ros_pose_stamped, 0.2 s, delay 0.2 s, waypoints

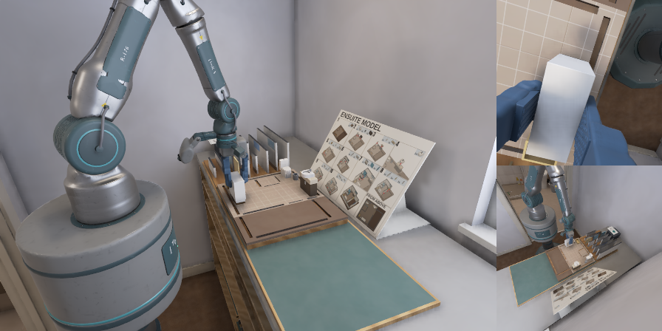R 338 230 105, -1 0 -100, -98 -21 1, 35. Base. Camera 345 -673 562, 6 91 -41, 99 -9 -7
pose: {position: {x: 0.3378, y: 0.2296, z: 0.1053}, orientation: {x: 0.779, y: -0.627, z: -0.002, w: 0.002}}
gripper: {position: 0.0351}
base: {forward: 0.0000, left: 0.0000, turn_left: 0.000}

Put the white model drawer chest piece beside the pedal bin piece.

pose: {position: {x: 0.3381, y: 0.2287, z: 0.1030}, orientation: {x: 0.776, y: -0.631, z: -0.001, w: 0.002}}
gripper: {position: 0.0253}
